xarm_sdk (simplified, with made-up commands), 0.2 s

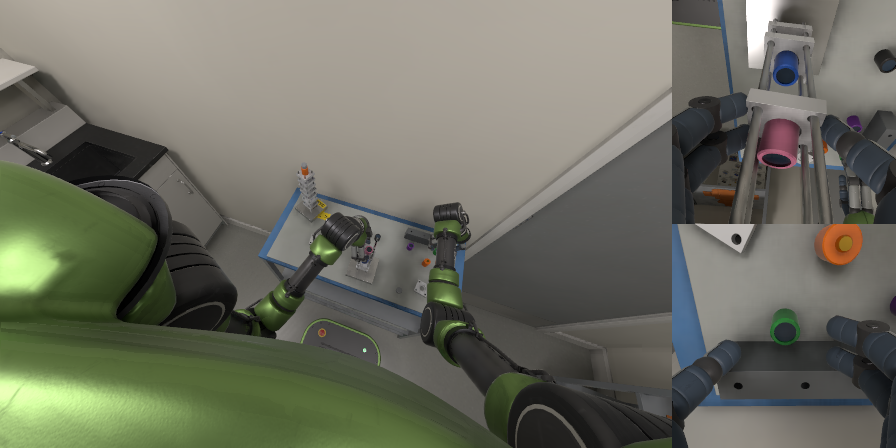R 580 -255 75, 0 0 -100, -9 100 0, 58, tips 0 -39 145, 12 37 146, -12 36 146. L 411 32 202, 0 -31 -95, 100 1 -1, 43, tips 0 32 145, 12 -31 146, -12 -26 145. Base. Camera 95 22 910, 46 17 -87, 34 -94 0
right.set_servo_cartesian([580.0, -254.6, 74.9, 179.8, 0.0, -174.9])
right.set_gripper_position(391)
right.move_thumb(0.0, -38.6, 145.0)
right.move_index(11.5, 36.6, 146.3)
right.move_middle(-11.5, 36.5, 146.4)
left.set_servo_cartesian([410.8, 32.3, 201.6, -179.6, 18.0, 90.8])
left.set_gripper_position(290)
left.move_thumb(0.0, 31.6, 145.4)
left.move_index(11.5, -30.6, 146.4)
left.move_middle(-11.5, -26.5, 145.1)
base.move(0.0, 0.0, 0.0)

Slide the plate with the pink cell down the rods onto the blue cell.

right.set_servo_cartesian([580.3, -254.7, 74.7, 179.8, 0.0, -174.9])
right.set_gripper_position(392)
right.move_thumb(0.0, -38.8, 145.0)
right.move_index(11.5, 36.9, 146.4)
right.move_middle(-11.5, 36.5, 146.5)
left.set_servo_cartesian([410.6, 32.7, 163.1, -179.7, 18.0, 90.8])
left.set_gripper_position(189)
left.move_thumb(0.0, 24.4, 143.4)
left.move_index(11.5, -20.6, 144.4)
left.move_middle(-11.5, -25.2, 144.7)
